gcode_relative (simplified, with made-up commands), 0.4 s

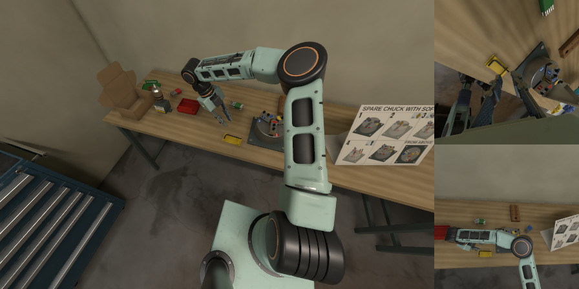R 474 264 978, 12 -46 -88, 84 -43 34, 26. Base. Camera -13 157 1517, 52 17 -84, 31 -95 0

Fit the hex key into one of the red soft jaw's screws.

G91 G1 X7.0 Y0.2 Z-26.9 A-8.1 B11.1 C8.0 S26.2
